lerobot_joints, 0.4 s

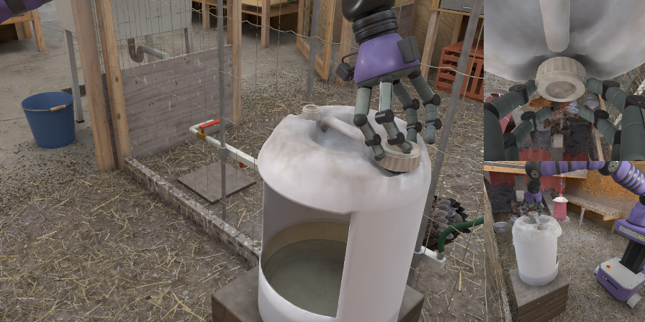R joints 12 64 -18 43 -15 68 -8, 682 -341 771, -7 -50 -86, 99 -12 -1, 56, tips 18 -39 147, 18 33 147, -18 25 145, -18 -25 145. Torso joints 355. Camera 124 -612 1057, 59 65 -49, 74 -67 0
{"j1.pos": 12.4, "j2.pos": 63.6, "j3.pos": -17.8, "j4.pos": 43.2, "j5.pos": -15.0, "j6.pos": 68.4, "j7.pos": -8.1, "grip.pos": 44, "thumb_x.pos": 17.8, "thumb_y.pos": -39.0, "thumb_z.pos": 147.3, "index_x.pos": 18.4, "index_y.pos": 33.0, "index_z.pos": 146.7, "middle_x.pos": -18.4, "middle_y.pos": 25.3, "middle_z.pos": 145.4, "ring_x.pos": -18.4, "ring_y.pos": -25.1, "ring_z.pos": 145.3, "t1.pos": 355.4}

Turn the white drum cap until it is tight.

{"j1.pos": 12.4, "j2.pos": 63.7, "j3.pos": -17.7, "j4.pos": 42.5, "j5.pos": -14.8, "j6.pos": 68.9, "j7.pos": -8.2, "grip.pos": 46, "thumb_x.pos": 17.8, "thumb_y.pos": -40.0, "thumb_z.pos": 147.4, "index_x.pos": 18.4, "index_y.pos": 34.0, "index_z.pos": 146.7, "middle_x.pos": -18.4, "middle_y.pos": 27.8, "middle_z.pos": 145.9, "ring_x.pos": -18.4, "ring_y.pos": -26.8, "ring_z.pos": 145.5, "t1.pos": 355.5}
